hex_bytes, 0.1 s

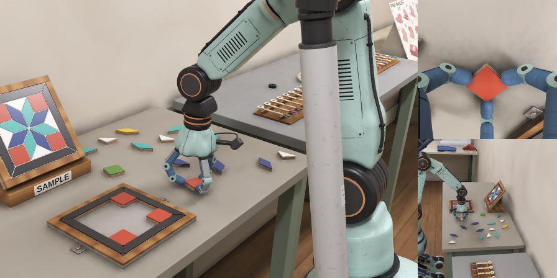R -5 592 1069, -1 100 0, -58 0 -81, 41, tips 0 -30 133, 24 13 132, -25 13 132. Base. Camera 597, 2 40 91, 100 -5 0

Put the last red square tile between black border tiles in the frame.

7EA8477938008017E4D02800800800800800800800800800800800800
